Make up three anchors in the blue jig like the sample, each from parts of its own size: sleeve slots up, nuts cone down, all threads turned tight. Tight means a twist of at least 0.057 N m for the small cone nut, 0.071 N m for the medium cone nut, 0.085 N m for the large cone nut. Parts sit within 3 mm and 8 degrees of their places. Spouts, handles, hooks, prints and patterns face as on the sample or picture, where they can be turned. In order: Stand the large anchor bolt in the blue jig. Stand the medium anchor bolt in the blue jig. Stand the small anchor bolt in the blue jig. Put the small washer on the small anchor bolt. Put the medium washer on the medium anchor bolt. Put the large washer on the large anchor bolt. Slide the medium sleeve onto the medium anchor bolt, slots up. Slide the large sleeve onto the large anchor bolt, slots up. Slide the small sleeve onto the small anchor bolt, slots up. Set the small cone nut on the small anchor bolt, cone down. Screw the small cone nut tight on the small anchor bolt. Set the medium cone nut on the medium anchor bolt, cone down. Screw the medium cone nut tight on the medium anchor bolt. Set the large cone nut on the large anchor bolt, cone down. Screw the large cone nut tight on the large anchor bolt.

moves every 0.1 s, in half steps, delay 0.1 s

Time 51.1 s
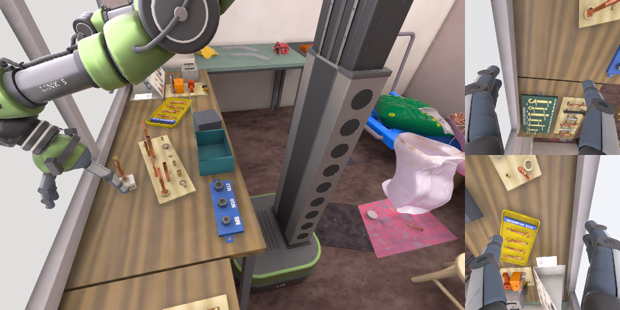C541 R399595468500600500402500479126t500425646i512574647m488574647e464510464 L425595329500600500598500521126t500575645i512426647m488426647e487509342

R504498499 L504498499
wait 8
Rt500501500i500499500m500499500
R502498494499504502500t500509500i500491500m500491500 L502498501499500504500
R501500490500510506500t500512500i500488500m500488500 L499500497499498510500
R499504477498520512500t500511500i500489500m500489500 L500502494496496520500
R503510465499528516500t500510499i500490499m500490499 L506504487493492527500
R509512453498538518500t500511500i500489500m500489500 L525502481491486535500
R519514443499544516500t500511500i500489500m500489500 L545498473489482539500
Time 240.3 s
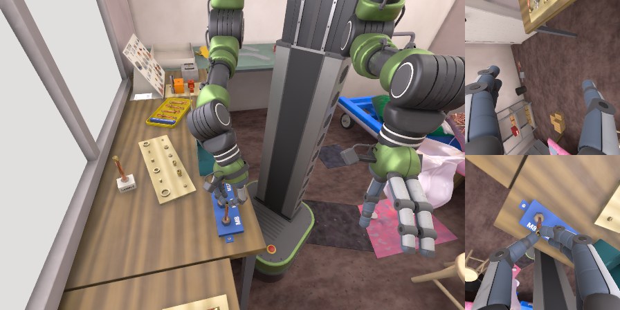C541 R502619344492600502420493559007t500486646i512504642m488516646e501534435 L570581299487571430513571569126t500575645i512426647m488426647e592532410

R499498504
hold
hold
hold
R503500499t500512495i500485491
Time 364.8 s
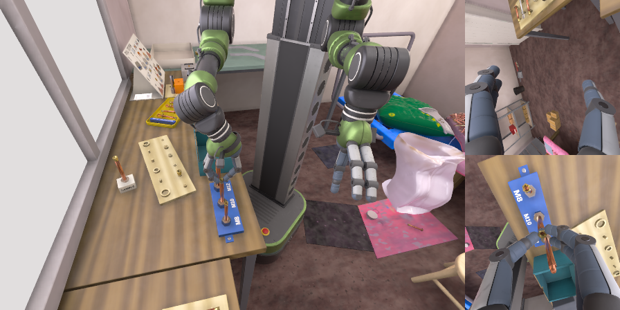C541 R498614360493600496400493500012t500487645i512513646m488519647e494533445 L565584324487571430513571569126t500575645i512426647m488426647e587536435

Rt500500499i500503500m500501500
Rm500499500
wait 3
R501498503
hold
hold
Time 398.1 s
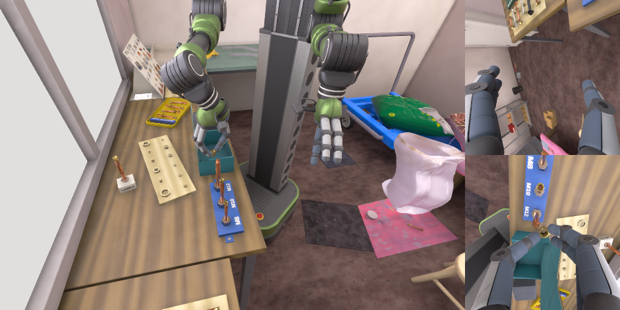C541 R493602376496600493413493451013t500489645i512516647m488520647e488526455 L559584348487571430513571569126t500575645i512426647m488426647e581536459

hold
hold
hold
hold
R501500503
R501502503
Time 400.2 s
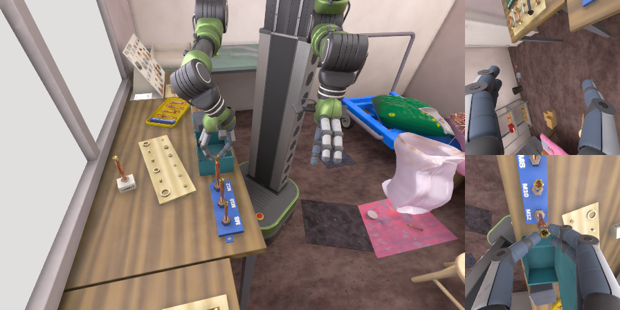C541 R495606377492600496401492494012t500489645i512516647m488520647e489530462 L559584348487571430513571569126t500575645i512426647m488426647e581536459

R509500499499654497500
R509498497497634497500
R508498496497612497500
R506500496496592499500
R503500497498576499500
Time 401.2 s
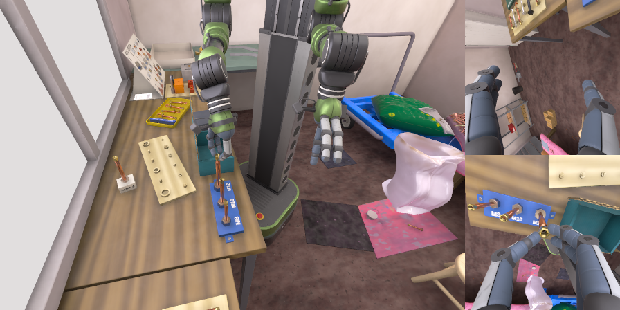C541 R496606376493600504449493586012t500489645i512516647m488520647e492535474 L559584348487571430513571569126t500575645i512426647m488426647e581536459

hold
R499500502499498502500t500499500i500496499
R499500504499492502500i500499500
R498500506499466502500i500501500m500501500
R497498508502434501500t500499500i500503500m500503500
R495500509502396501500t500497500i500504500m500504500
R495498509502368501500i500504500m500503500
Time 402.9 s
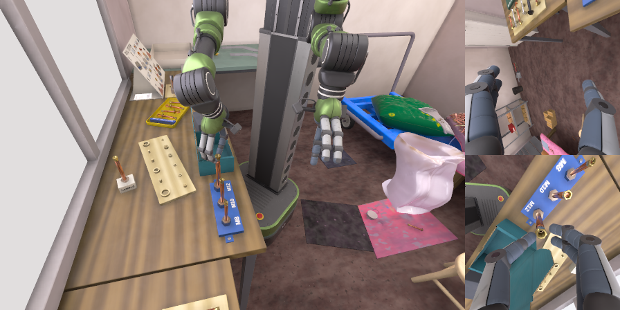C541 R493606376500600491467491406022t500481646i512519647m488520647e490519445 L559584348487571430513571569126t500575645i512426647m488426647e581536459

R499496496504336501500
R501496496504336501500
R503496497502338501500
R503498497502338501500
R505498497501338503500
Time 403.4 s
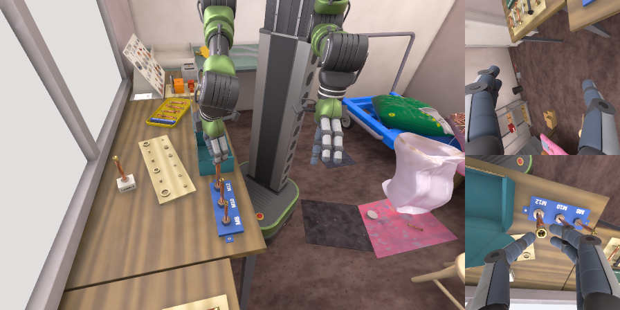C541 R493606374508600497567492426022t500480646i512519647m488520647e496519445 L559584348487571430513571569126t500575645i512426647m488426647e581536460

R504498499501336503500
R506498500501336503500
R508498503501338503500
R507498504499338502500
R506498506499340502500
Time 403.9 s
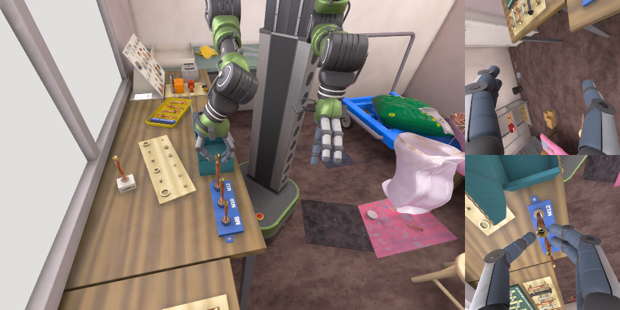C541 R495606374507600506597492524022t500480646i512519647m488519647e498528459 L559584348487571430513571569126t500575645i512426647m488426647e581536459

R506498506497354501500
R503496505497376503500
R501496504497416503500
R499498502497452501500
hold
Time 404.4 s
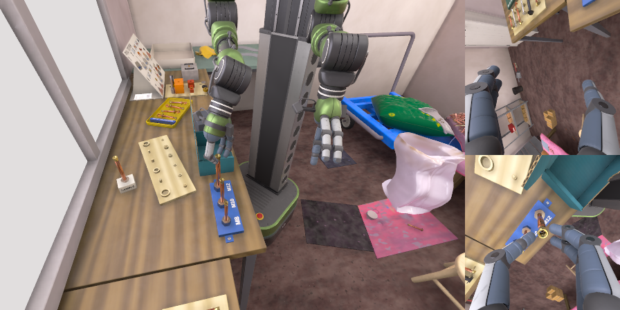C541 R496606374499600509546493588022t500480646i512519647m488519647e496533470 L559584348487570430513571569126t500575645i512426647m488426647e581536459

hold
hold
hold
Rt500504501i500497501
Ri500495499
Rt500505500i500494498
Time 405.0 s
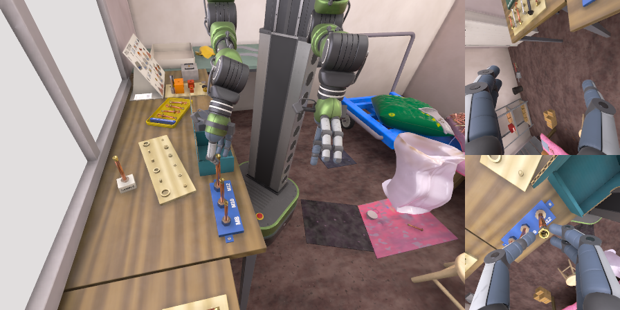C541 R496606374499600508541493591020t500482646i512518647m488519647e496534470 L559584348487571430513571569126t500575645i512426647m488426647e581536459

Rt500505499i500493498
hold
Rt500505499i500495499
Rt500506499
Rt500507498
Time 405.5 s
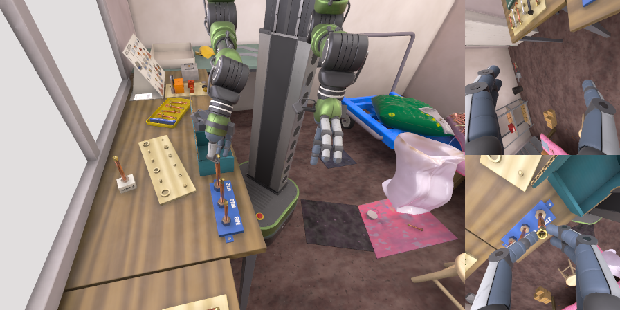C541 R496606374499600508541493591014t500486646i512514646m488519647e496534470 L559584348487571430513571569126t500575645i512426647m488426647e581536459

Rt500507498
Rt500507497
hold
hold
R499496502498532499500
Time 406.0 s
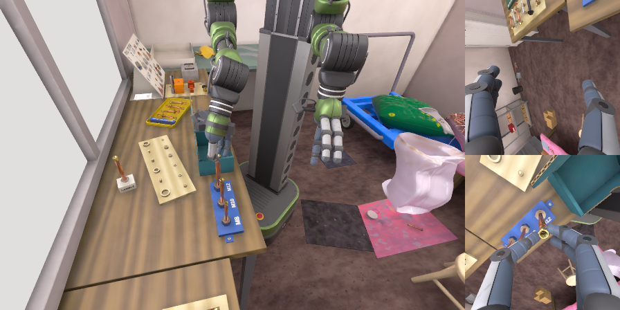C541 R496606374499600508541493591012t500489645i512515647m488519647e496534470 L559584348487571430513571569126t500575645i512426647m488426647e581536459

R497496501499566497500
R496496501499606497500
R492498499500634500500
R490498499499652502500
R489498501499662502500
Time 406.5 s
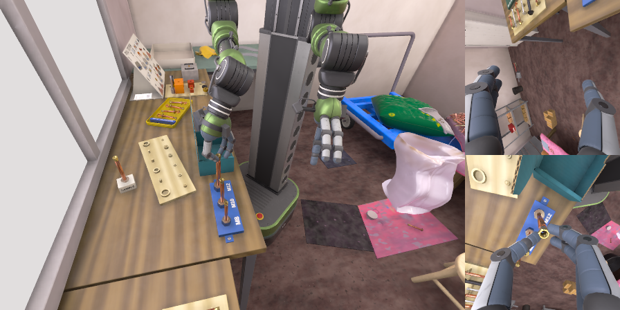C541 R495606374505600508582492557012t500489645i512516647m488519647e497530462 L559584348487570430513571569126t500575645i512426647m488426647e581536459

R489496503499666502500
R487496506501666503500
R489496509501666503500
R490496511504666501500
R494496513504666501500
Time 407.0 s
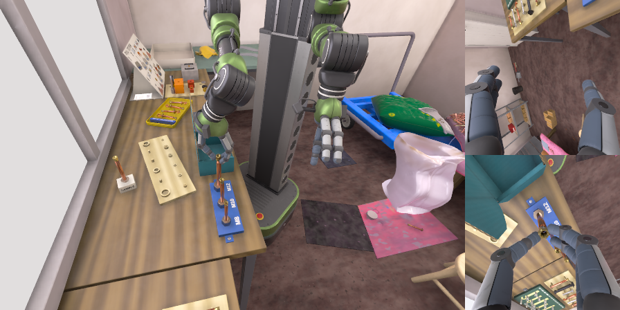C541 R494606374509600499588491453012t500489645i512516647m488519647e497520447 L559584348487571430513571569126t500575645i512426647m488426647e581536459

R494496513504666501500
R497496514502666501500
R499498515502666501500
R501498515503666499500
R504496514503666499500
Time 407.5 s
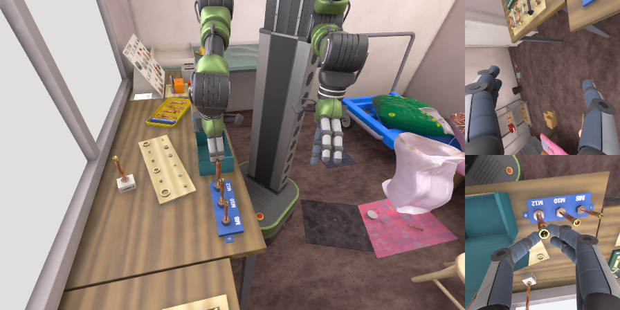C541 R493606376504600492498492400012t500489645i512516647m488519647e491518444 L559584348487571430513571569126t500575645i512426647m488426647e581536460

R506498513503666499500
R509496509501666498500
R510498508501666498500
R510498508499666496500
R511498506499666496500
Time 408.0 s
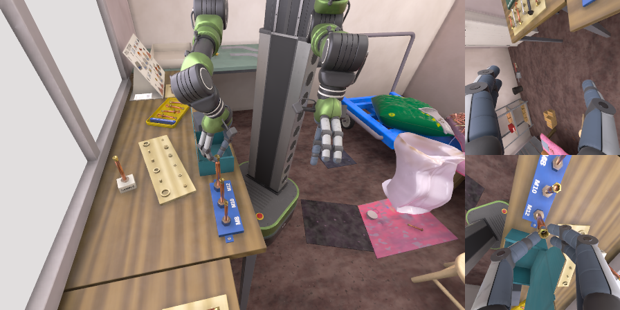C541 R494606377494600493411491456012t500489645i512516647m488519647e488528458 L559584348487571430513571569126t500575645i512426647m488426647e581536460

R511498504499666496500
R511496499499664497500
R509496497499658497500
R508496494498638499500
R508498494496612499500
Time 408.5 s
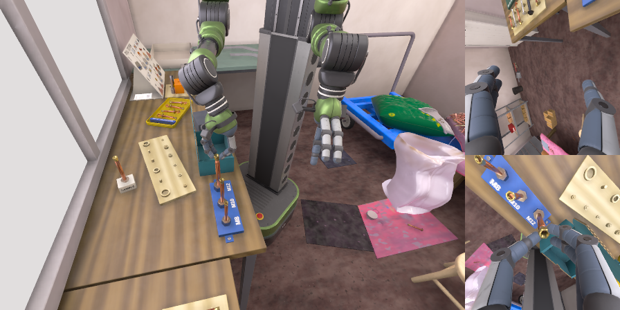C541 R495606377491600502419492558012t500489645i512516647m488519647e491534472 L559584348487570430513571569126t500575645i512426647m488426647e581536459

R506496496496574499500
hold
hold
hold
hold
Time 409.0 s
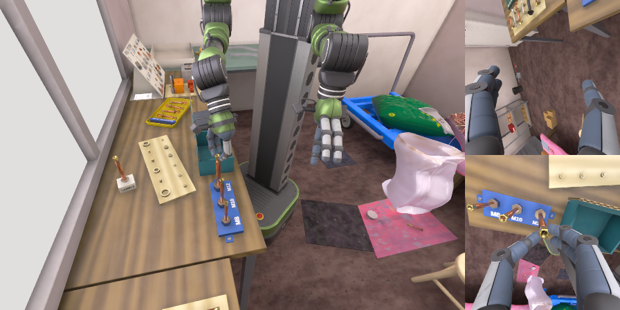C541 R496606376493600504449493586012t500489645i512516647m488519647e492535474 L559584348487571430513571569126t500575645i512426647m488426647e581536459

hold
R501498503500498500500t500499500i500495498
R501498504500492500500i500498500
R500498506500466500500i500501500m500501500
R497498508500434500500t500499499i500503500m500503500
R495500509500396500500t500498500i500504500m500504500
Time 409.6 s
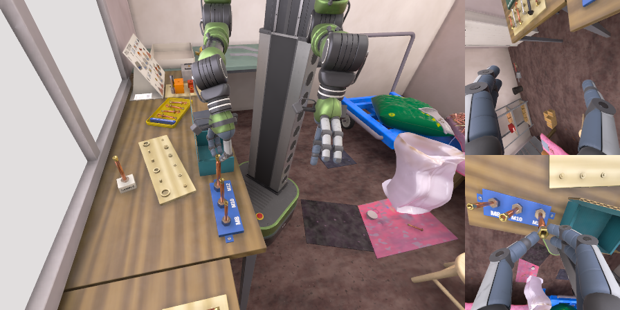C541 R496606376493600504442493581014t500487646i512516647m488520647e491535474 L559584348487570430513571569126t500575645i512426647m488426647e581536459

R495500509500368500500t500497500i500504500m500504500
R494498506498350499500m500501500
R494498504499340497500i500501500m500497500
R494496504499338497500m500497500
R493496502501336498500i500499500
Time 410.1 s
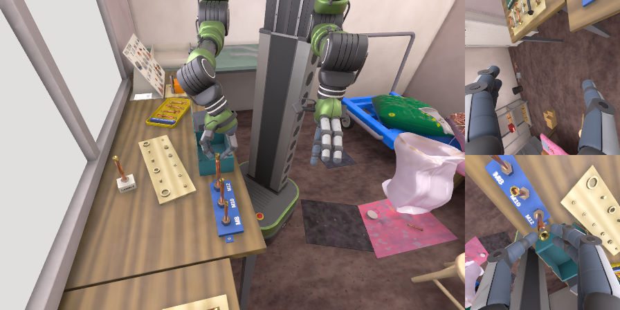C541 R495607377491600496401492506020t500484646i512520647m488522647e489530463 L559584348487571430513571569126t500575645i512426647m488426647e581536459

R493496502503338499500t500498500
R494496500503338499500t500497500m500499500
R494496500503338499500
R494496498503338499500
R497496497504336499500t500499500
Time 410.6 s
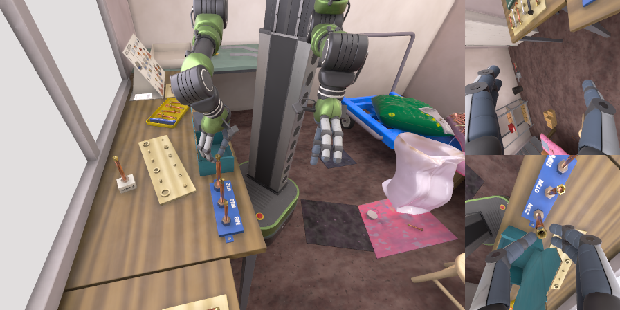C541 R493607376499600490447491415022t500481646i512519647m488520647e489521448 L559584348487571430513571569126t500575645i512426647m488426647e581536459

R499496496504336499500t500499500
R499496496504336501500m500499500
R501498496502338501500
R503498497502338501500
R503498497501338503500
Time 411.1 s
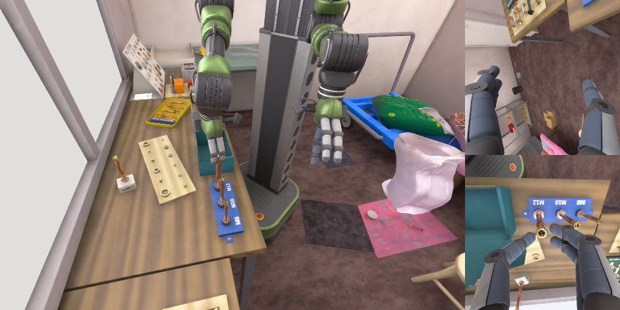C541 R493606375508600495550492414022t500480646i512519647m488519647e495517443 L559584348487571430513571569126t500575645i512426647m488426647e581536460

R505498497501336503500
R504498499499336502500
R506498500499336502500
R508498503499338502500
R509498505499338504500
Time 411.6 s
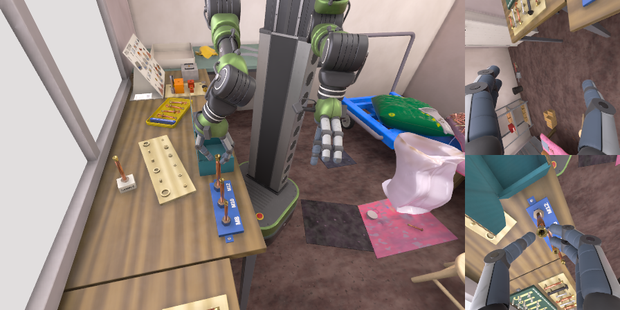C541 R494607374509600504600491503022t500480646i512519647m488519647e498526456 L559584348487571430513571569126t500575645i512426647m488426647e581536459

R506496506497340503500
R506496506497354503500
R503496505497376501500
R501498503497416501500
R499498502497452501500
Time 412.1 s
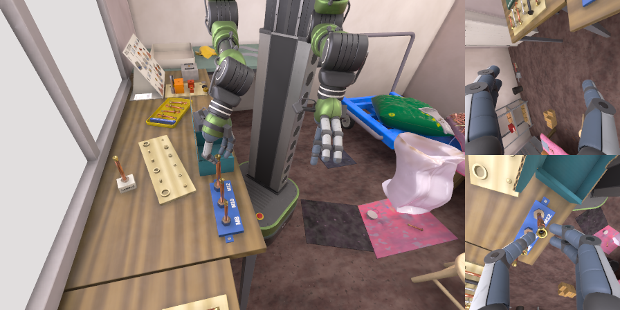C541 R496606374501600509554492584022t500480646i512519647m488519647e496533469 L559584348487570430513571569126t500575645i512426647m488426647e581536459

hold
hold
hold
hold
Rt500504501i500497501
Ri500494499
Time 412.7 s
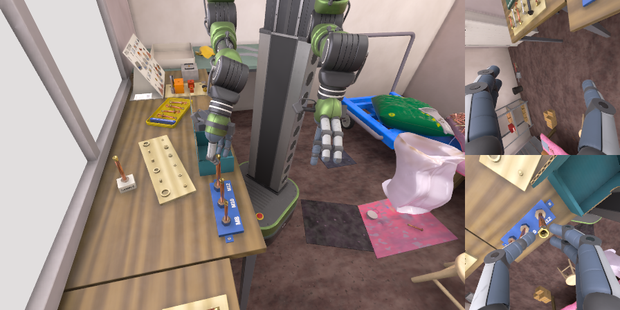C541 R496606374499600508541493591022t500480646i512519647m488519647e495534470 L559584348487571430513571569126t500575645i512426647m488426647e581536459

Rt500505500
Rt500505499i500493498
Ri500494498
Rt500504499i500494498
Rt500505499i500494498
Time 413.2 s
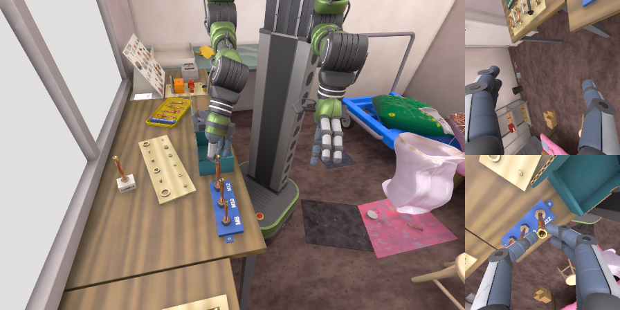C541 R496606374499600508541493591014t500485646i512514646m488519647e495534470 L559584348487571430513571569126t500575645i512426647m488426647e581536459

Rt500507499
Rt500507498
Rt500507498
Rt500507497
Rt500506497
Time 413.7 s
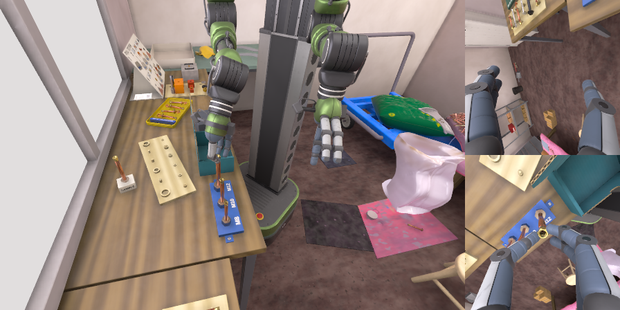C541 R496606374499600508541493591012t500488646i512514647m488519647e495534470 L559584348487571430513571569126t500575645i512426647m488426647e581536459

hold
hold
R499498502500532500500
R497498501500566500500
R496498501500606500500
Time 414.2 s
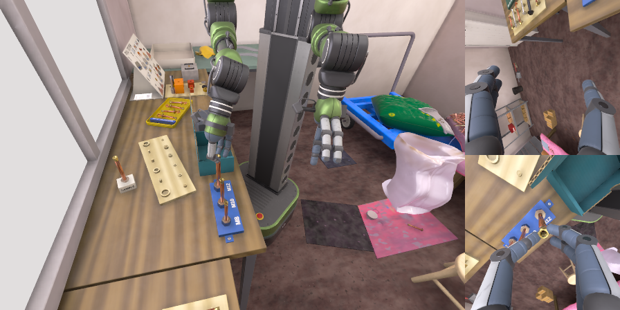C541 R496606374500600508552493585012t500488645i512515647m488519647e496533469 L559584348487570430513571569126t500575645i512426647m488426647e581536459

R492500499500634500500
R490498499500652500500
R487498500499662502500
R489498503499664502500
R488498504501666503500
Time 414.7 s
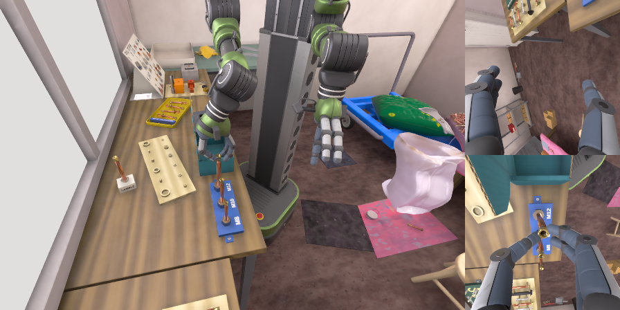C541 R495607374508600504599491506011t500489645i512515647m488519647e498526455 L559584348487571430513571569126t500575645i512426647m488426647e581536459

R489498509501666503500
R490498511501666503500
R494498513502666501500
R496498513502666501500
R497498514503666499500
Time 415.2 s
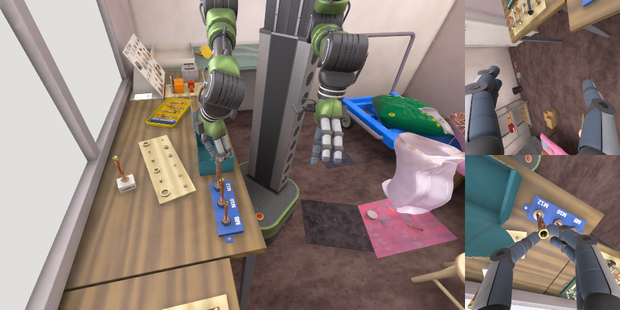C541 R493607375508600494551491414011t500489645i512515647m488519647e495517443 L559584348487571430513571569126t500575645i512426647m488426647e581536459

R499498515504666499500
R501498515503666499500
R504498514503666499500
R506498513503666499500
R509498511501666496500
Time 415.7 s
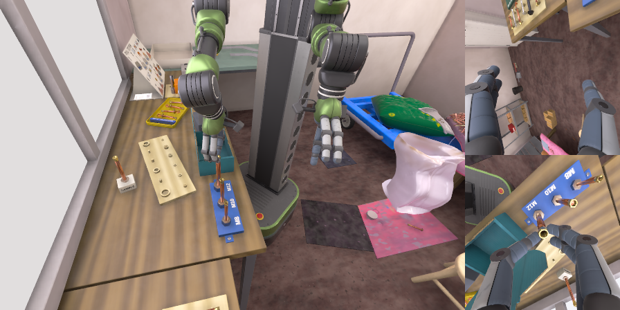C541 R493607376499600491447491416011t500489645i512515647m488519647e489522449 L559584348487571430513571569126t500575645i512426647m488426647e581536460

R509498509501666496500
R510498508501666496500
R511498504501666496500
R512498502499666497500
R511498499499664497500
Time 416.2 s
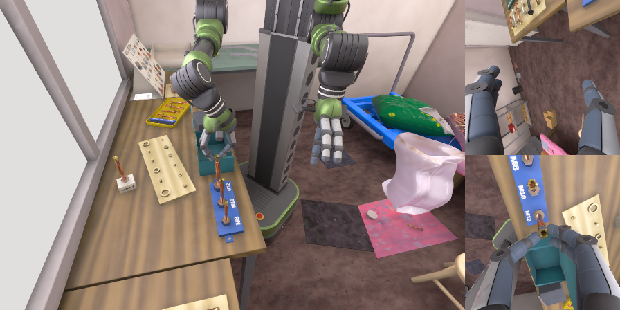C541 R495607377491600497401492509011t500489645i512515647m488519647e489531464 L559584348487571430513571569126t500575645i512426647m488426647e581536459

R509498497499658497500
R508498496497638497500
R508498496497612497500
R506498496496574499500
hold
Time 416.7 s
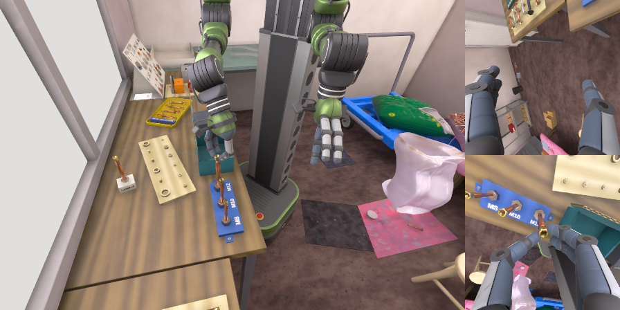C541 R496607376493600504443493582011t500489645i512515647m488519647e492535473 L559584348487571430513571569126t500575645i512426647m488426647e581536459

hold
hold
hold
hold
R499498504500498500500t500499500i500495498
R499498504500492500500i500498499
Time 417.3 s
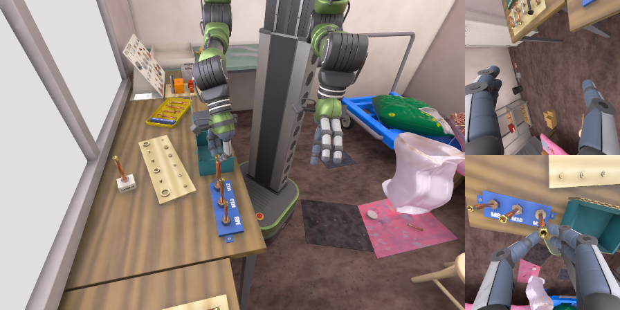C541 R496607376493600504449493586012t500488645i512515647m488519647e492535474 L559584348487571430513571569126t500575645i512426647m488426647e581536459

R498498506500466500500i500501500m500501500
R497498508500434500500t500499499i500503500m500503500
R497498509500396500500t500498499i500504500m500504500
R497498509500368500500t500497500i500504500
R496498507500350500500m500500499
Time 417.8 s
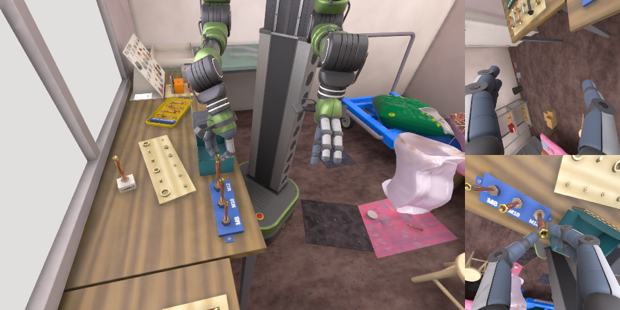C541 R496607377491600501417492555018t500485645i512518647m488522647e490534471 L559584348487570430513571569126t500575645i512426647m488426647e581536459

R494498506499342497500i500501500m500498500
R492498504499338497500
R491496501501338496500
R493496502501336498500t500497500m500499500
R494496500503336499500m500499500
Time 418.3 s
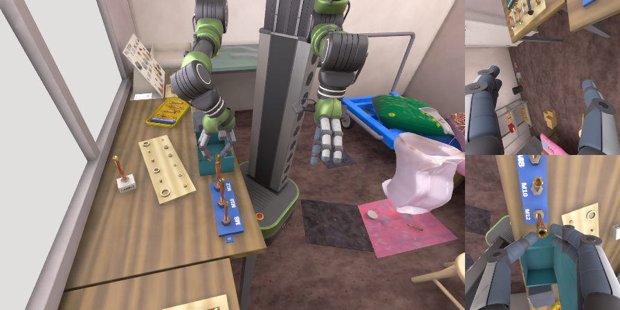C541 R494607377494600492411491454020t500483645i512519647m488520647e488527456 L559584348487571430513571569126t500575645i512426647m488426647e581536459

R496496499503336499500
R494496498504338499500
R497496497504338499500t500499500
R499496497504338501500
R499496496502338501500
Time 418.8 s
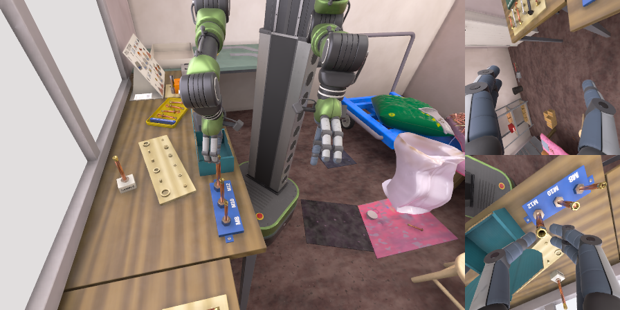C541 R493607376504600492498492400022t500480645i512519647m488520647e491517443 L559584348487571430513571569126t500575645i512426647m488426647e581536460

R501496496502338501500
R502496494502336501500
R503498497501336503500
R505498497501336503500
R506498500501338503500
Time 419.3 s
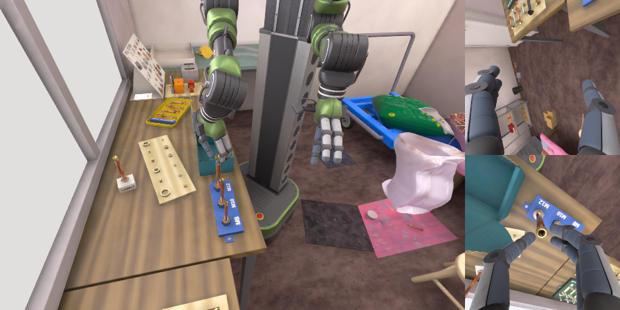C541 R494607374509600499587492452023t500480645i512519647m488520647e497520447 L559584348487571430513571569126t500575645i512426647m488426647e581536460

R506498500501338503500
R508498503499338502500
R507498504499336502500
R506498506497340503500
R506496506497354503500
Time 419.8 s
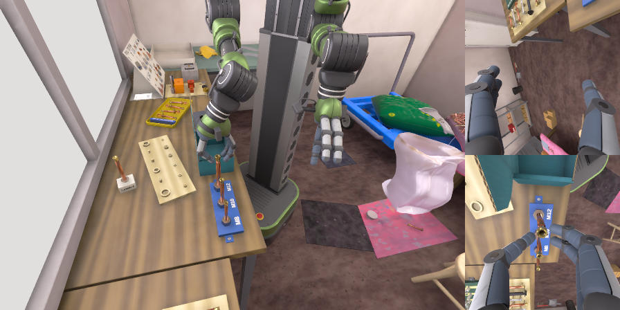C541 R495607374505600508584491554023t500480645i512519647m488520647e497530462 L559584348487571430513571569126t500575645i512426647m488426647e581536459

R504496506495376503500
R501496503497416501500
R499498502497452501500
hold
hold
